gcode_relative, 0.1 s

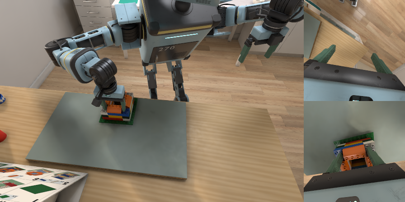R 422 -385 100, 0 0 -100, -34 -94 0, 73. L 448 206 280, 0 0 -100, 0 100 0, 110. Base. Camera 889 -331 683, -61 15 -77, 24 97 0

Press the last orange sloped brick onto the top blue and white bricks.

T1 G91 G1 X0.0 Y0.0 Z6.0
